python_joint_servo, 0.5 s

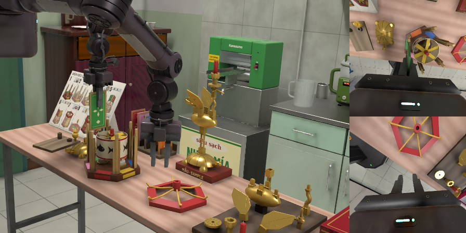R joints 90 50 -123 95 -57 -3 66, 460 -280 931, 0 0 -100, 93 -37 0, 26. L joints 95 44 -118 125 -68 -11 19, 345 160 999, 0 0 -100, 51 -86 0, 4. Torso joints 882. Base. Camera 129 -1418 1392, 30 92 -26, 95 -30 4
right.servo_j([1.572, 0.864, -2.147, 1.655, -0.992, -0.044, 1.150])
right.gripper.move(0.026)
left.servo_j([1.658, 0.766, -2.058, 2.177, -1.179, -0.192, 0.329])
left.gripper.move(0.004)
torso.move(0.882)
base.move(0.000, 0.000, 0.000)

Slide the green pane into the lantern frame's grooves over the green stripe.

right.servo_j([1.586, 0.871, -2.143, 1.665, -1.005, -0.040, 1.154])
left.servo_j([1.603, 0.728, -2.130, 2.106, -1.085, -0.249, 0.279])
left.gripper.move(0.000)
torso.move(0.876)
